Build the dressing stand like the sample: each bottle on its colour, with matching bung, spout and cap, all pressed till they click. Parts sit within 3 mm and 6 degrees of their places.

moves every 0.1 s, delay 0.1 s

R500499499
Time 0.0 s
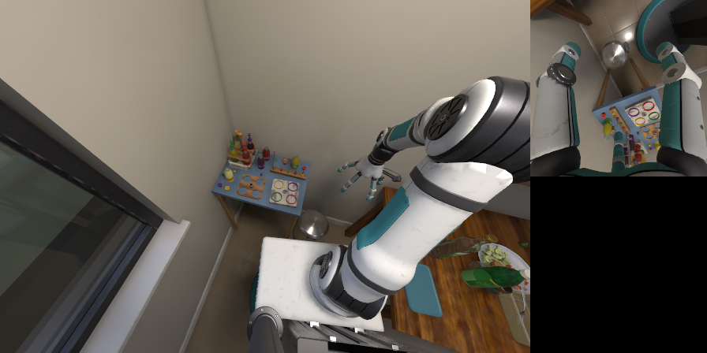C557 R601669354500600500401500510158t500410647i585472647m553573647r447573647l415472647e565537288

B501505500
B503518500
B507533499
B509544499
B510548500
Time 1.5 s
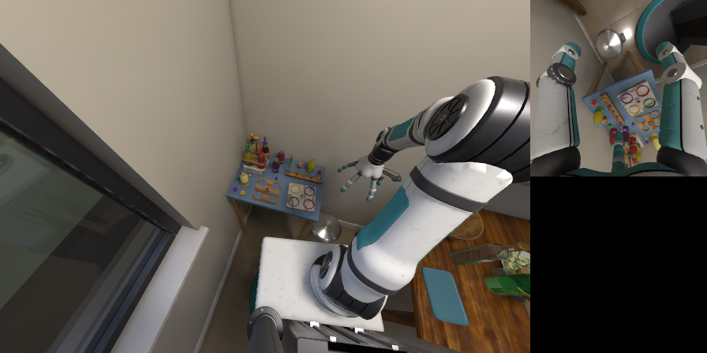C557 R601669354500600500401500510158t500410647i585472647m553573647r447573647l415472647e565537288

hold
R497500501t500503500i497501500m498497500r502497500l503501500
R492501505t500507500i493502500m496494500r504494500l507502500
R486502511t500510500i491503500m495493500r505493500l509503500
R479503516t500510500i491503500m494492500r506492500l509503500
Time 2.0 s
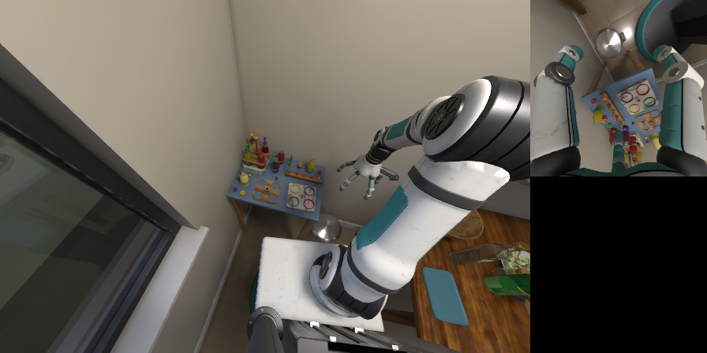C557 R599669356500600500401500510153t500416647i580474647m549568647r451568647l420474647e564537289

R472503522t500508500i491503500m494492500r506492500l509503500
R468503527t500506500i490503500m494492500r506492500l510503500
R465504529t500505500i490503500m494491500r506491500l510503500
R465504528t500506500i490503500m494491500r506491500l510503500
R465504528t500507500i490504500m494491500r506491500l510504500
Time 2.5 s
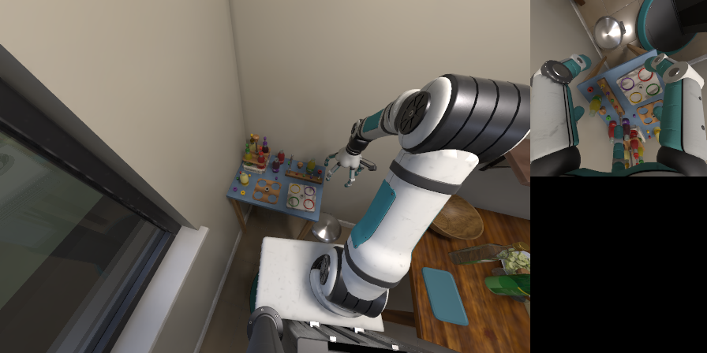C557 R583672369500600499401500510123t500428647i565479647m540555647r460555647l435479647e561540297

R465504528t500507500i490504500m493491500r507491500l510504500
R465505528t500508500i489504500m493491500r507491500l511504500
R465505529t500508500i489503500m493491500r507491500l511503500
R465504529t500509500i489503500m493491500r507491500l511503500
R465504528t500508500i489503500m493491500r507491500l511503500
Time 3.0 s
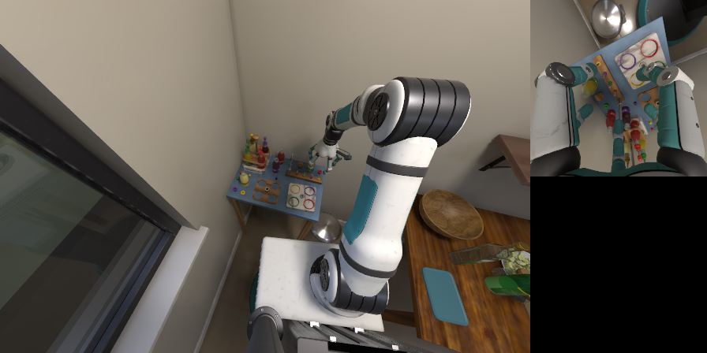C557 R564674385500600499401500510092t500440647i549484647m530541647r470541647l451484647e554546307

R465504528t500509500i489504500m493491500r507491500l511504500
R465504529t500510500i489504500m493491500r507491500l511504500
R466504528t500511500i489504500m493490500r507490500l511504500
R467504527t500511499i489504499m493490499r507490499l511504499
R471503524t500511499i489504499m493490499r507490499l511503499
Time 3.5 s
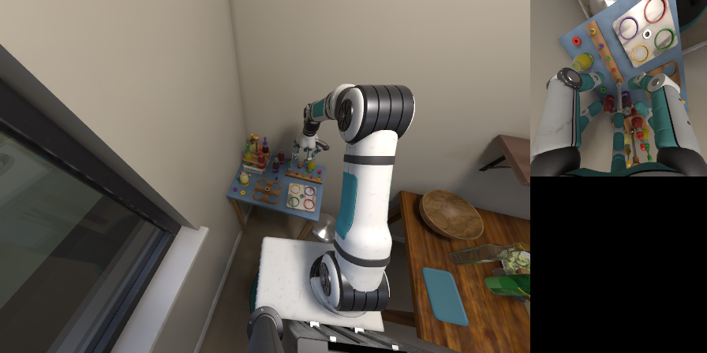C557 R545677401500600499401500510059t500456647i533490647m520528647r480528647l467490647e547554317

R477503519t500510500i489503500l511503500
R485502513t500510500i495501500r503496500l505501500
R491501507t500511500i495501500m497496500r503496500l505502500
R496500502t500511500m498497500r502497500
Rt500503498i492503497m496495497r504495497l507503497
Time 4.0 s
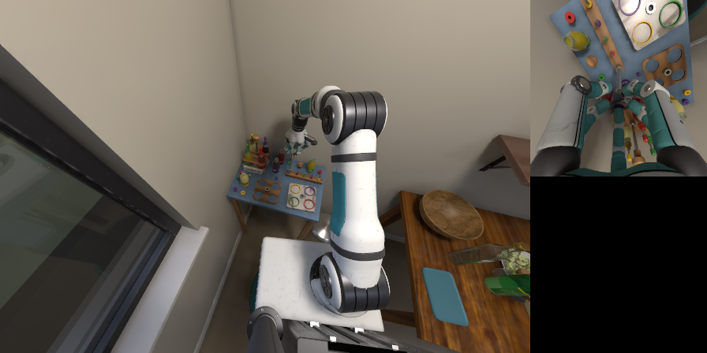C557 R535679409500600499401500510032t500473647i521493647m513518646r487518647l479493647e542561323

R501499499t500511494i481506490m488484490r512484490l519506490
Rt500502501i501500501m501500501r499500501l499500501
Rt500503499i497501498m499498499r501498499l503501498
Rt500510495i489504492m493490492r507490492l511504492
R502498498t500499502i506498503m503505503r497505503l494498503
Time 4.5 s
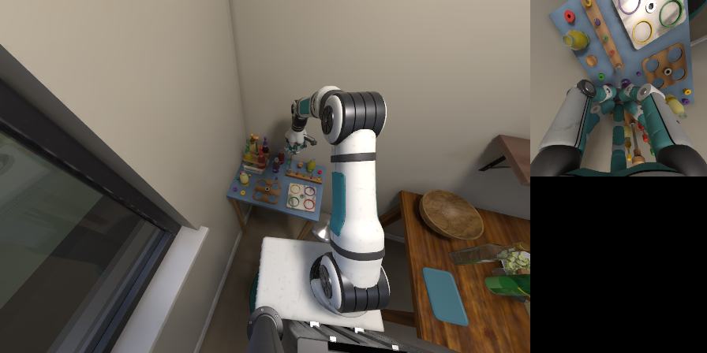C557 R535679409500600500401500510016t500481644i512496643m508511643r492511643l488496643e542561323

hold
hold
Rt500498501i505499502
Rr499501500
Rl499500500
R501504498
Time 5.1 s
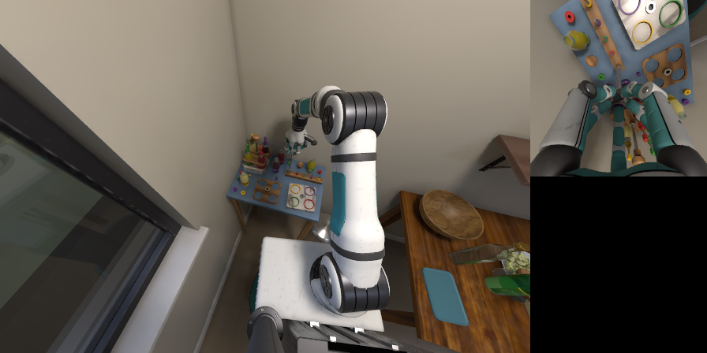C557 R535679409500600500401500510025t500479647i520494647m512517647r488517647l481494647e542561323

R501514498
R501526498
R501537499
R501541499501500500500
R501540499
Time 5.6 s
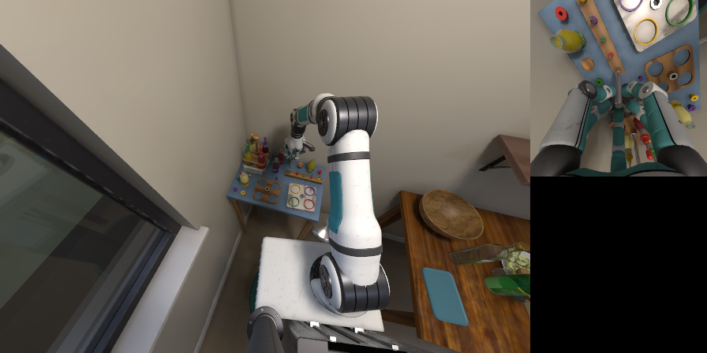C557 R535692409500600499401500510026t500479647i520494647m512517647r488517646l480494647e542565327

R500533499
R500523499
R501512499
hold
hold
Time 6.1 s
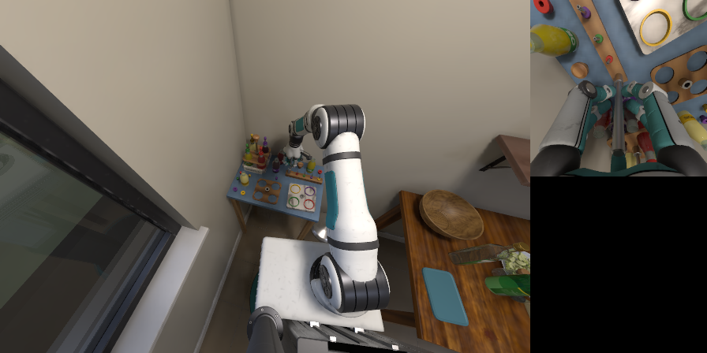C557 R535705409500600500401500510026t500479647i520494647m512517647r488517646l480494647e541574332

hold
R501500499t500504500i496501500m498497500r502497500l504501500
R501501499t500505500i495502500m497496500r504495500l507502500
Rt500506500i494502500m497495500r504494500l505502500
Rt500506500i494502500m497495500l506502500
Rt500505500i494502500m497495500r503496500l505502500
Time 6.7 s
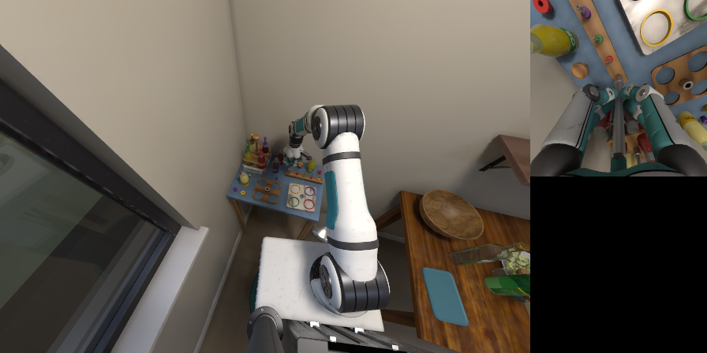C557 R535705409500600500401500510015t500485647i515495647m509513647r491512647l485495647e541574333

Rt500503498i495502497m497496497r503496498l505502497
Rt500507495i489504493m493491493r507491493l511503493
Rt500512493i483505489m490486489r510486489l517505489
Rt500513493i482506488m489485489r511485488l518506488
R501497499t500513492i481506487m489485488r512484487l519506487
R501492499
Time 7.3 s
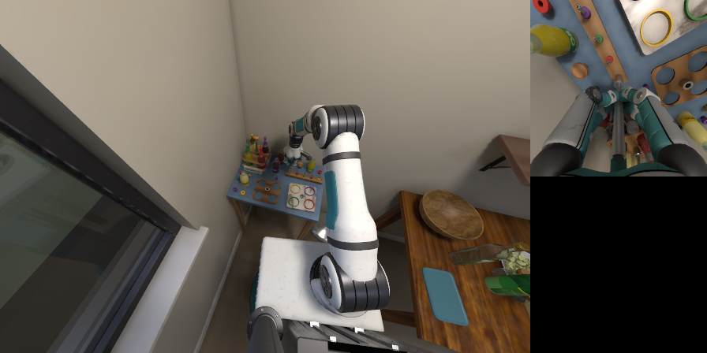C557 R535706409500600500401500510007t500489646i511496646m507509646r493509646l489497646e541574333

R501486498m489484488
R501484497i481507487r512483487
R502484495
R504486489
R507488481
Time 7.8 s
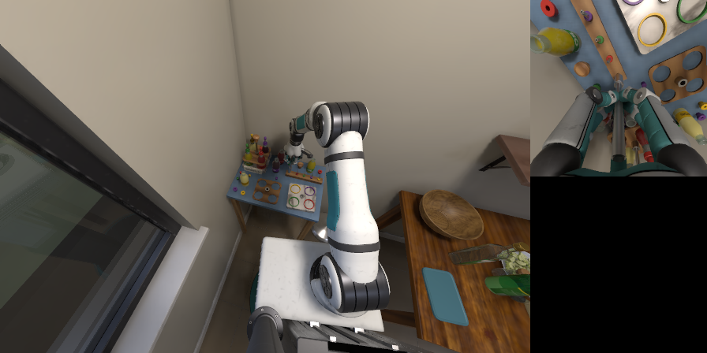C557 R535700408500600500401500510006t500489646i511496646m507509646r493509646l489497646e542570330

R511491470
R515493462
R517495456
R518496453
R518498452
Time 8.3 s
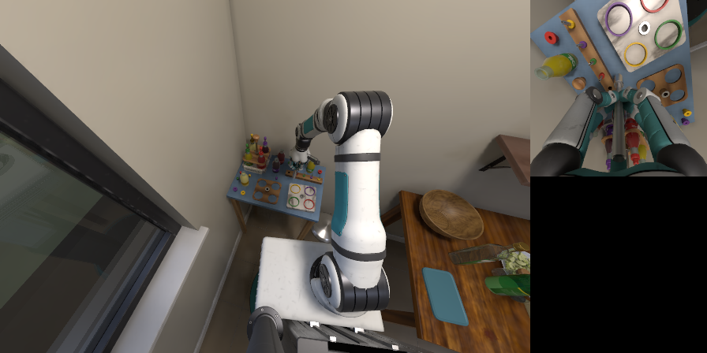C557 R541696392500600501401500510006t500489646i511496646m507509646r493509646l489497646e544559322

R517500453499500500500
R515502459
R513503466m489485488l519505487
R509504476
R505504485
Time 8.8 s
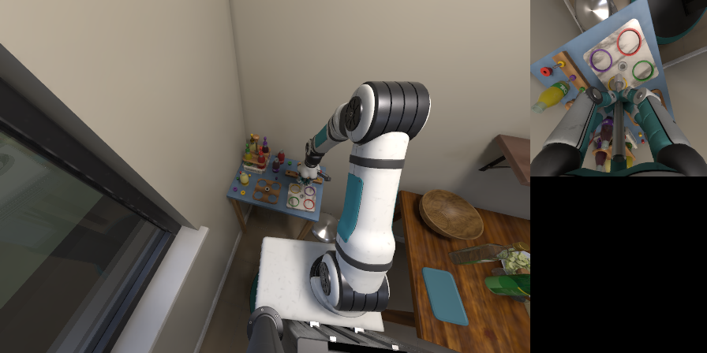C557 R549697370500600500401500510006t500489646i511496646m507509646r493509646l489497646e548550313

R503502493
hold
hold
hold
R501500499
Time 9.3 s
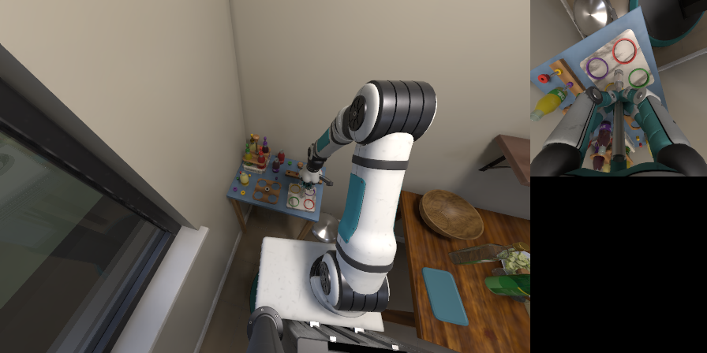C557 R551698366500600500401500510006t500489646i511496646m507509646r493509646l490497646e549549312

R501501499
R501502499
R501503499
R500505499
R500505499
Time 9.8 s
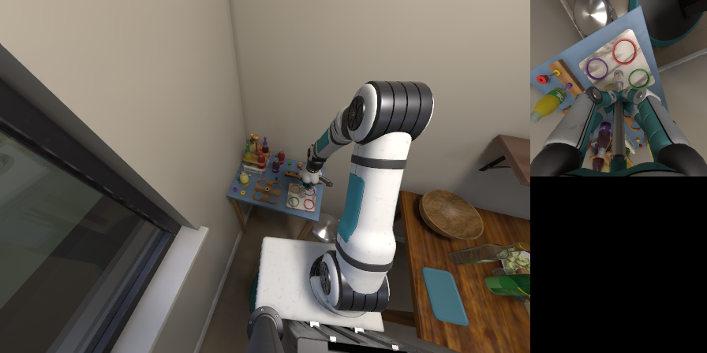C557 R551700366500600500401500510006t500489646i511496646m507509646r493509646l490497646e549550313

R501504499l519504488
R501504499
R501505499
R501505499
R501505498
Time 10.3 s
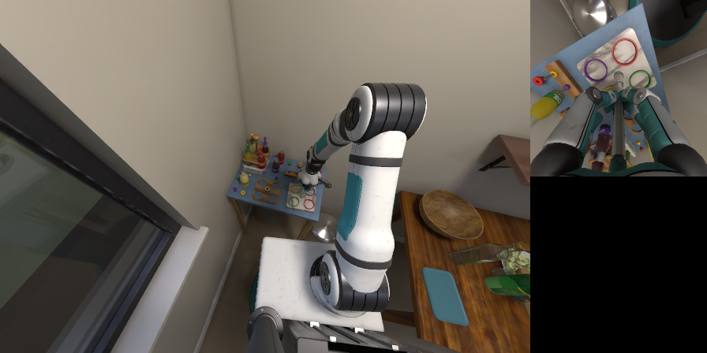C557 R550703366500600500401500510006t500489646i511496646m507509646r493509646l490497646e549552315

R501504498
R501506498
hold
R501506498
Rt500513492m488484487l519506487
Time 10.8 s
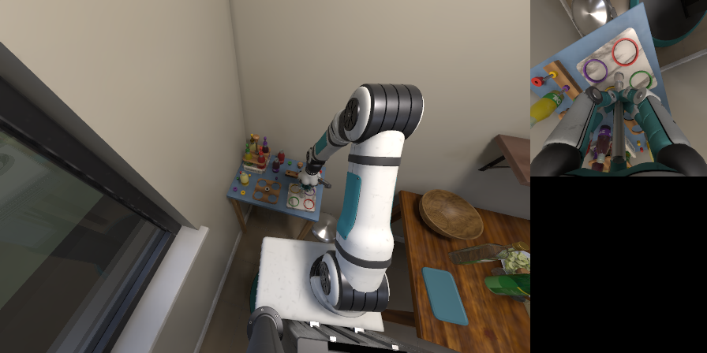C557 R551704367500600500401500510006t500489645i511496646m507509645r494509646l490497646e549553317

hold
Ri481506487m489485488r511485488
Rt500502499i495502497m495493495r505492495l505501497
Rt500477507i527492507m508512505r491512505l473491508
Rt500448508i571477503m529540507r471540507l430477503
Rt500432501i593470486m539554504r458559502l408470487
Rt500448495i573476477m533546498r468545499l427476477
Rt500472494r482525496
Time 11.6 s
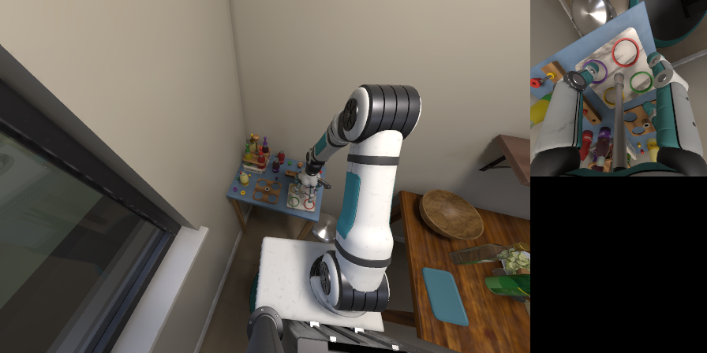C557 R551705366500600500401500510117t500429652i587472647m537551653r462553653l414472647e549554317

Rt500490497m511516495r490514495l484495489
Rt500495498i506498494r494508496l493498494
Rt500500499m503504498r497504497l496499497
R498496497t500510499m499497499r501498499
R494492494500501501500t500514499m496494499r504494499
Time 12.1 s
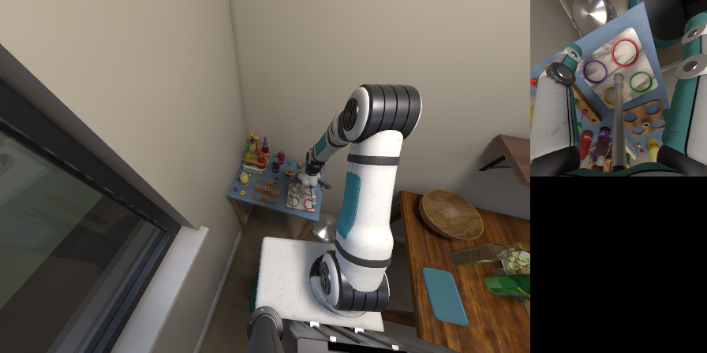C557 R550705366500600500401500510158t500412647i612464630m552572647r448572647l387463629e549553317

R488489489501501504500t500512499m495492499r505493499
R481489485501502506500t500507500m494492500r506492500
R472492481501503507500t500504500m494492500r506492500
R464497481502503508500t500503500m494492500r506491500
R460504486502503509500t500504500m493491500r506491500
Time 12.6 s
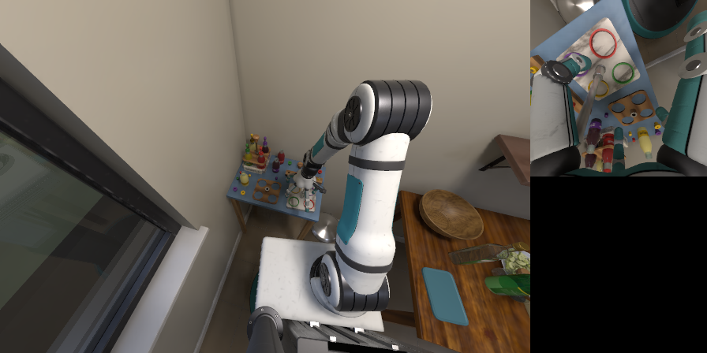C557 R539701360492600502401492514130t500428647i612463629m543559647r457559647l387463629e546549311

R457510494502503510500t500505500m493491500r506491500
R458516505502503511500t500507500m493491500r506491500
R461520516502504511500t500507500m494491500r507491500
R466523526502504510500t500507500m494491500r507491500
R471524531502503510500t500508500m493491500r507491500
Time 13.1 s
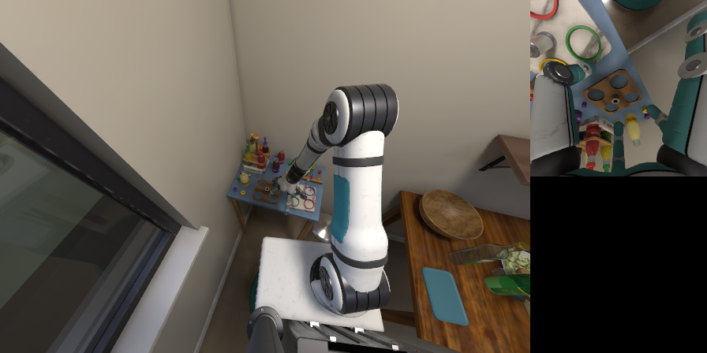C557 R517709362475597506405474520101t500438647i612463629m533545647r467546647l387463629e539553316

R477523531502503509500t500508500m493490500r507491500
R483522529502503508500t500508500m493490500r507491500
R490519521501502506500t500509500m493491500r507490500
R495516514501501504500t500510500m497496500r503496500
R498509507t500511500m497496500r503496500
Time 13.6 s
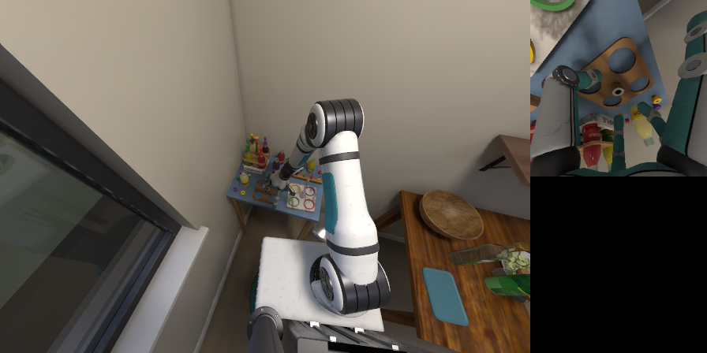C557 R507720376463593509410462523069t500451647i612463629m523532647r477532647l387463629e536568328

R500503502t500511500
Rt500502499m497496499r502497499
Rt500501500m500499500r500499500
Rt500506500m503504500r497503500
Rt500505502
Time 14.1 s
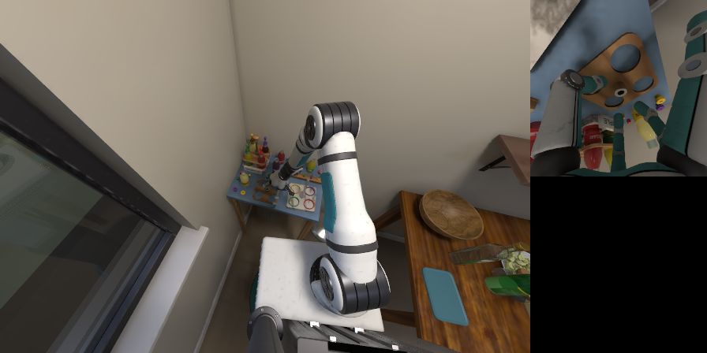C557 R507722377463592510411461523058t500460646i612463629m521528647r479529646l387463629e536571330

Rt500507501r498503500
Rt500507501
Rt500507501
Rt500507500
Rt500507500
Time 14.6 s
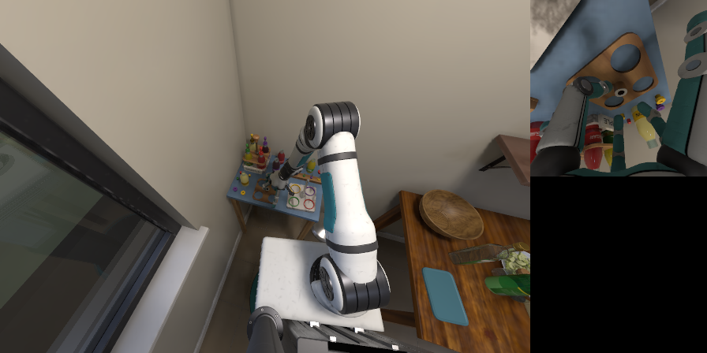C557 R507722377463592510411461523057t500472648i612463629m524532647r476533647l387463629e536571330

Rt500507500
Rt500507500
Rt500508499
Rt500509498
Rt500510496
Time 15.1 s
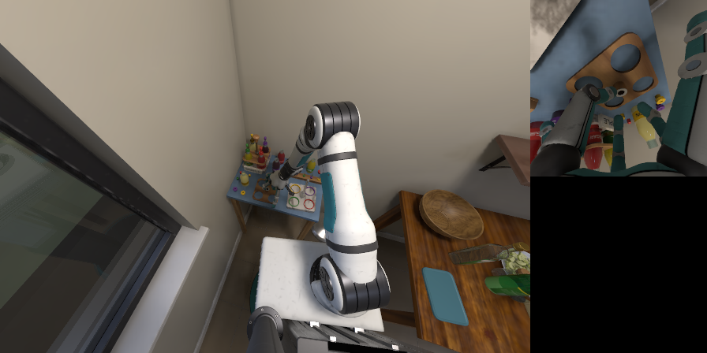C557 R507722377463592510411461523049t500484648i612463629m524533647r476533647l387463629e536571330

Rt500511496
Rt500510495
R501504499t500510495
R502511499500501501500
R502518499
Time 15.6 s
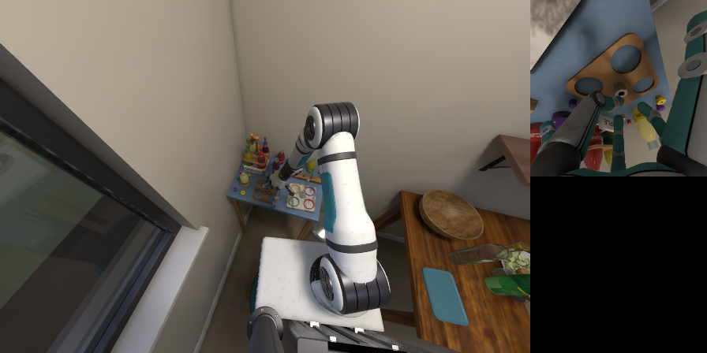C557 R507724377463592510411461523038t500500641i612463629m524533647r476533647l387463629e536571331

R501522499
R500519499
R501513499
R501506499
hold
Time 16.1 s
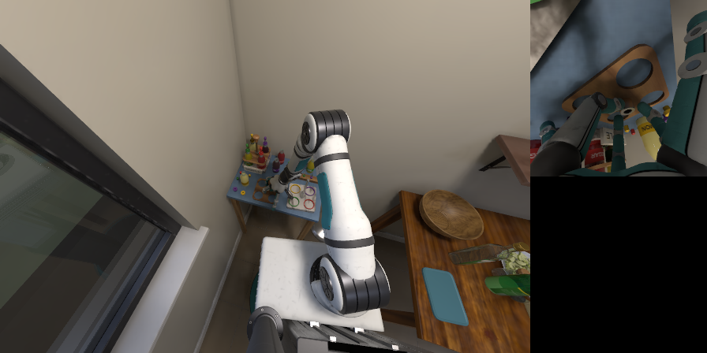C557 R507733377462592510411461524040t500502640i612463629m524533647r476533647l387463629e536579335

hold
Rm497496500r503496500
Rm498497501r502497501
Rm498497501r502497501
Rm497497501r502497501
Rm497496500r503496500
Rm496495499r503496500
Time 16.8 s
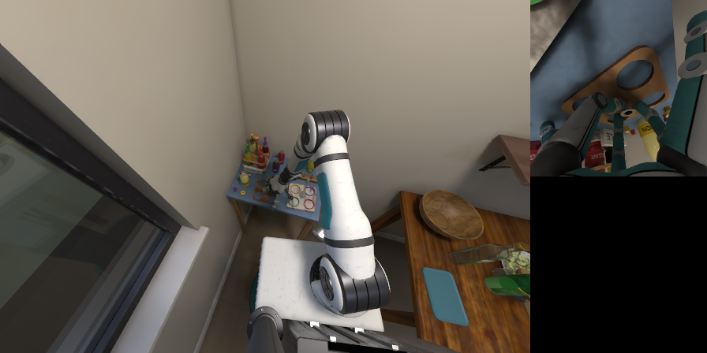C557 R507733377462592510411461524034t500502640i612463629m521529648r478529648l387463629e536580335

Rm496495499r504495499
Rm496494498
Rr504496499
Rm495495498r505497499
Rt500499501m494496498r506498499
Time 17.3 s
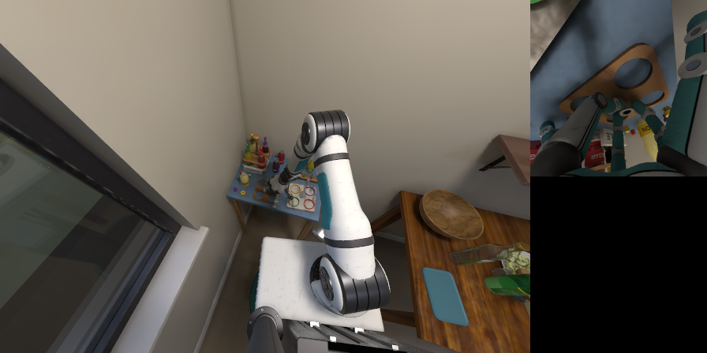C557 R507733377462592510411461524026t500502640i612463629m519524647r481524647l387463629e536580335

Rt500498502m493497498r507498499
R501498499t500499502m492497499r508498499
R501493499
R501486499t500502498m496498499r504497498
R501473499m495498498r505497498
R501461499t500502497m494499498r506497497
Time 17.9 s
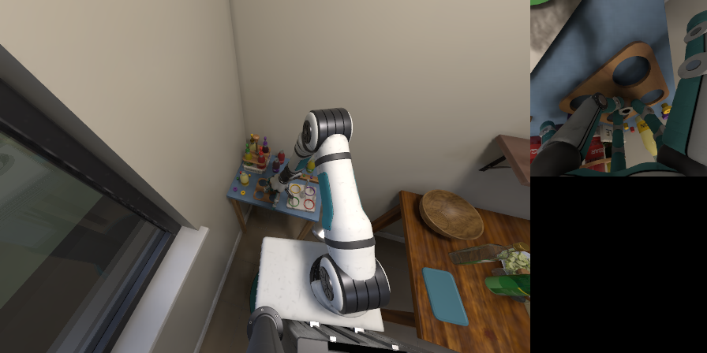C557 R507729377462592510411461524024t500501641i612463629m518522648r482523648l387463629e536578334

R502451499m492499497r509497497
R504445498t500501499m491499497r510497496
R510443497500499500500t500501501m490497497
R518445495
R528450493
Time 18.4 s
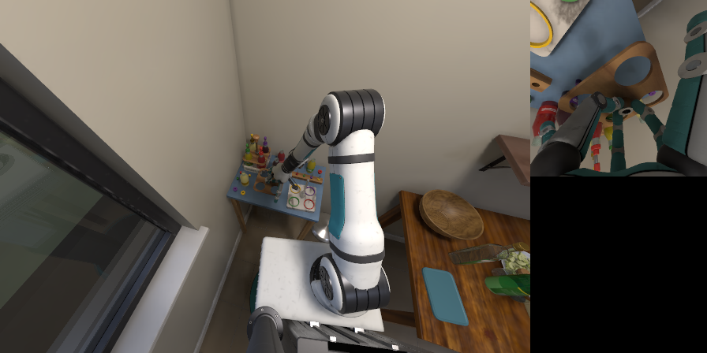C557 R510702376462592510411461523023t500500641i612463629m518523647r482522647l387463629e539558321

R536455491499498501500
R542460489
R545463489500498500500
R545468489500498500500
R545474488499497500500
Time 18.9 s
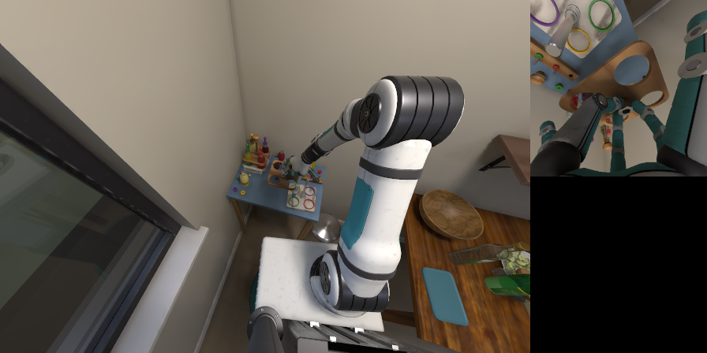C557 R529680372461592510411460521023t500500642i612463629m518523648r482522647l387463629e549544304

R545484488
R544494489500498500500
R539502491500498500500
R532507492
R522509494
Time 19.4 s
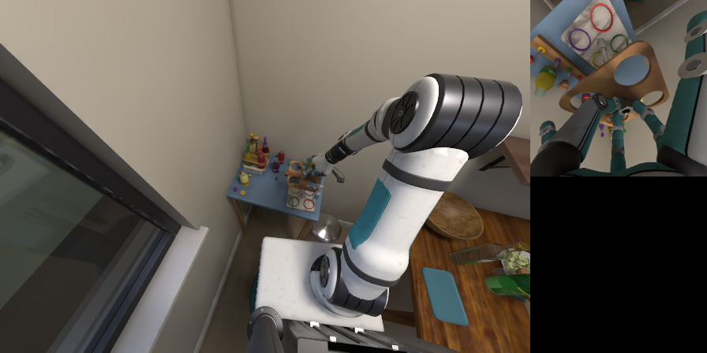C557 R551676367461592507410460518023t500500642i612463629m518523648r482522647l387463629e558540298

R513509495
R506506497
R502501499500499499500
hold
hold
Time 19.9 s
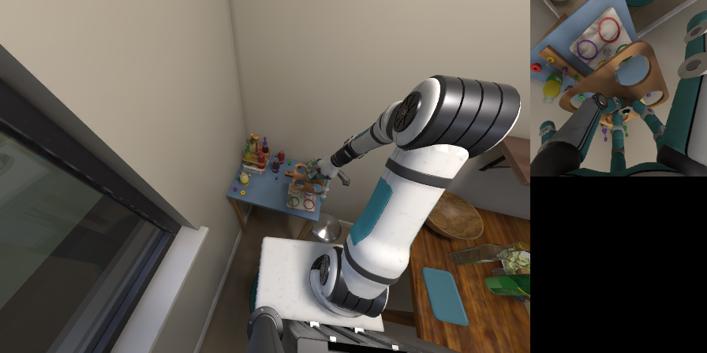C557 R556679365461592507410461517023t500500642i612463629m518523648r482522647l387463629e561542300

hold
R499501499499500497500
R498502500497499494500
R498503500
R500504499
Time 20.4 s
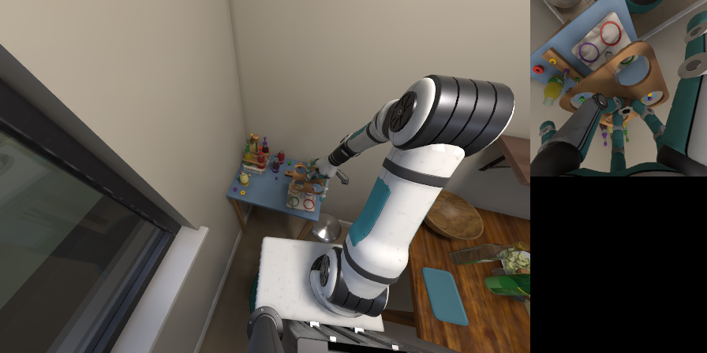C557 R555680366466594504407466517023t500500642i612463629m518523648r482522647l387463629e560542301

R501505498
R501505498
R501505499
R501504499
hold
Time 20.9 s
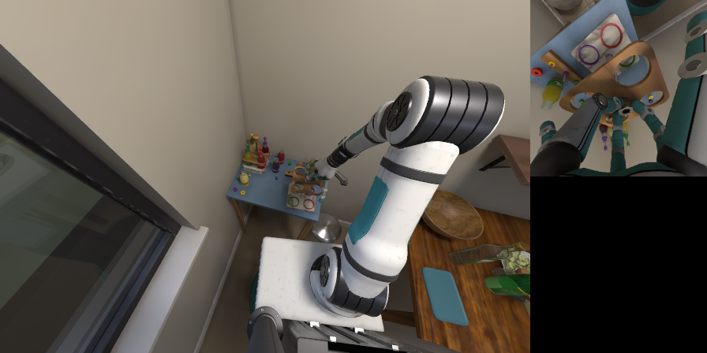C557 R555683366466594504407466517023t500500642i612463629m518523648r482522647l387463629e560544303

hold
hold
R500509499501500501500
R500521499501500503500
R501534499501500504500
R502541500502500504500
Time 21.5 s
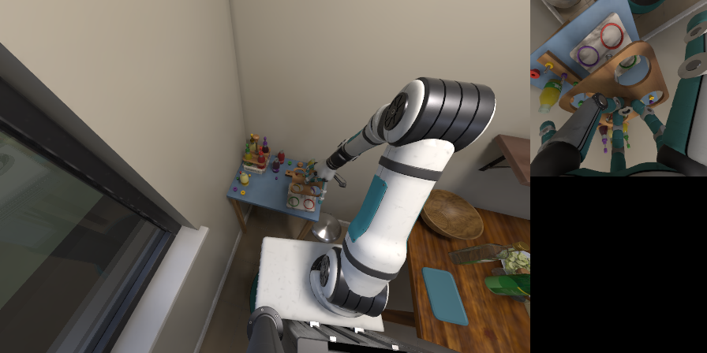C557 R555688366465593504408464517023t500501642i612463629m518523648r482522647l387463629e561546306

R501545499502500503500
R500543498502501503500
R500535498502501502500
R501524498
R500514499t500501498m496498498r504498499
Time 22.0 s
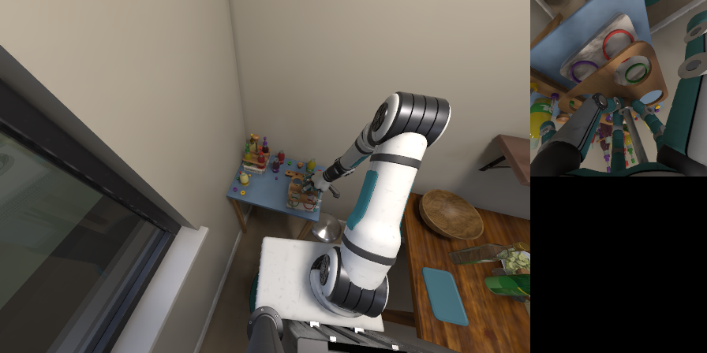C557 R555710365459591507410459516023t500501642i612463629m518523648r482522647l387463629e568561320

R500507499m495497498r506497499
Rt500501497m493497497r508497498
Rt500501499m491496497r510497497
Rt500501500m490496496
Rt500502500
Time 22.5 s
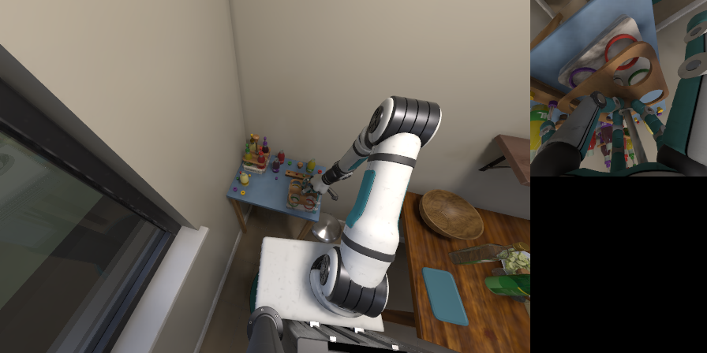C557 R555714366459591508410459516023t500500640i612463629m518522647r482523648l387463629e569564322

Rm502503499r498503499
Rt500501500
Rt500501501m502503499r498503499
Rt500500501m502504499r498504499
Rt500499502m504505501r496505501
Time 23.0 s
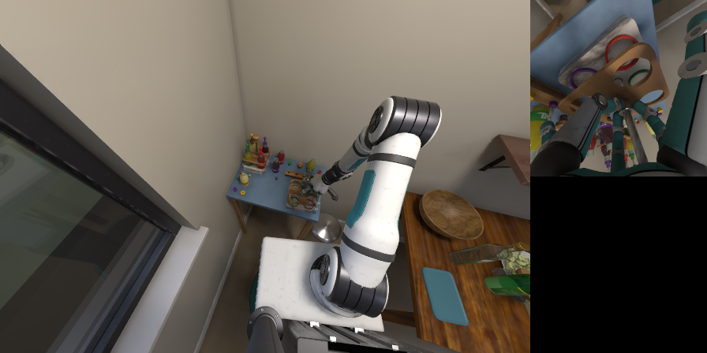C557 R555714366459591508410459516028t500502641i612463629m520525646r480525647l387463629e568564322

R500500499t500498501m504505501r496505501
Rt500497500
hold
Rt500500498
Rt500503498m500501500r500501500
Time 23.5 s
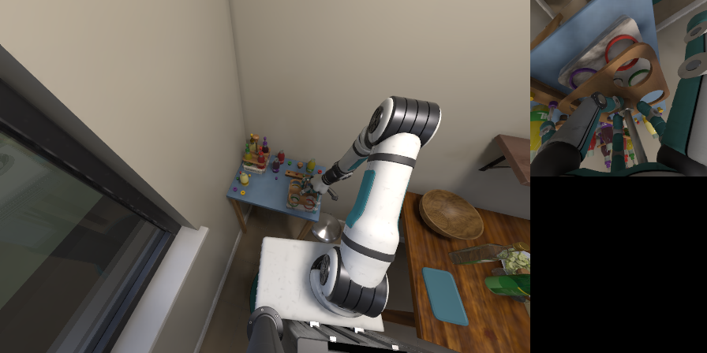C557 R555715366459591508410459516037t500499642i612463629m524531647r476531647l387463629e569564323

Rm500502500
Rr500502500
Rt500501500
Rt500500501
hold
R499499499t500500502
Rt500499502
Rt500499501
Rt500499499r500500499
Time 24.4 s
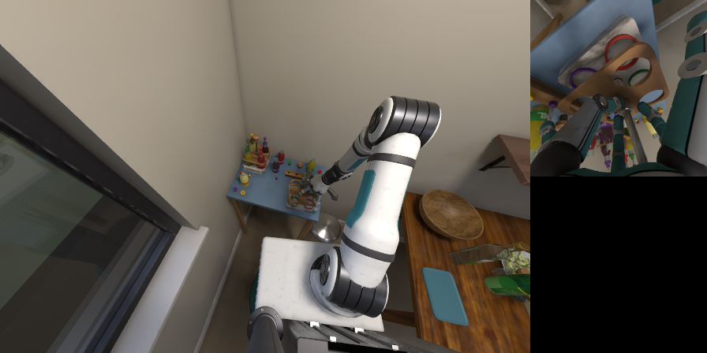C557 R555714366459591508410459516039t500500643i612463629m524533647r476533647l387463629e568564323

hold
hold
R501495499
R502490499
R502484499t500500499
R501481499
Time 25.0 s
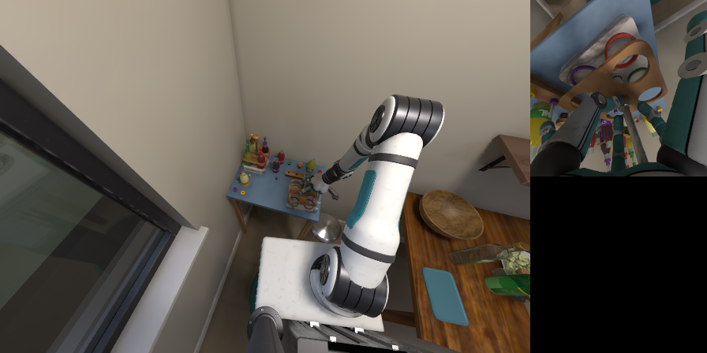C557 R555712365459591508410459516039t500499642i612463629m524533647r476533646l387463629e568562321

R500483499
R500488499
R500493499
hold
hold
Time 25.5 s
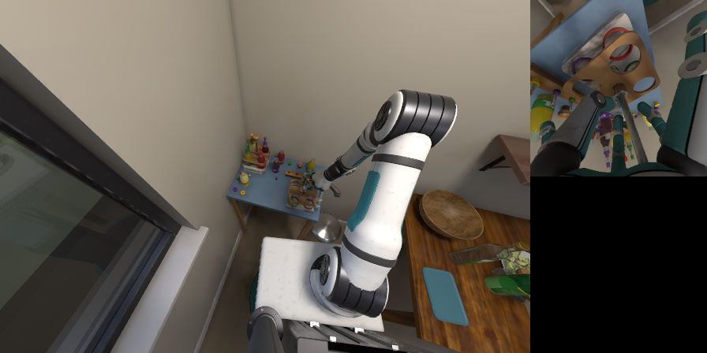C557 R555706366459591508410459516039t500499641i612463629m524533647r476533646l387463629e567557317

hold
Rt500495502i499500501m501502500r499502501l501500501
Rt500475510i493502506m508512503r492512503l507502506
Rt500445513i483506513m517524504r482526504l516505512
Rt500428505i477508515m525534500r478530501l522507515
Rt500441496i480507512r480527497l519507511
Rt500466492m512517495l513504506
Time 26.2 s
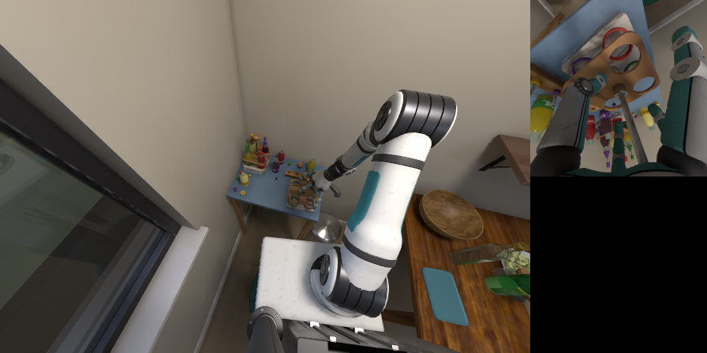C557 R555706366459591508410459516113t500445655i598468640m541556651r460556651l402468640e567557317

Rt500485495r494508497
Rt500493497
hold
R501496499t500510499i497501500m498497500r501498499l503501500
R501488499t500514500i493502500m496494500r503495500l506502500
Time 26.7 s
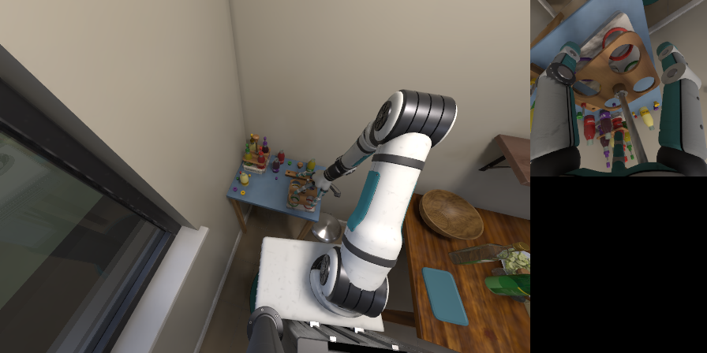C557 R555706366459591508410459516158t500409646i586472647m552573646r448572647l415472646e567557317

R501478499t500512500i491503500m495492500r505493500l509503500
R500469499t500508500i491503500m494492500r506492500l509503500
R500462499t500506500i491503500m494492500r506492500l510503500
R499458500i490503500m494492500r506492500l510504500
R497459504t500504500i490503500m494491500r506492500l510504500
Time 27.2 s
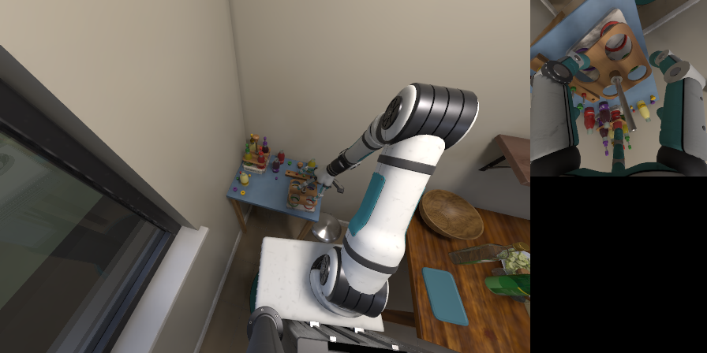C557 R555693366460591508410459516134t500427647i573476647m544561647r455562647l427476647e564549309

R492463510499502498500t500505500i490503500m494491500r506491500l510504500
R485471518498504496500t500506500i490503500m493491500r506491500l511503500
R478481526497505494500t500507500i490503500m493491500r506491500l511503500
R473492532497505493500t500507500i489503500m493491500r507491500l511503500
R470502536497506492500t500508500i489504500m493491500r507491500l511504500
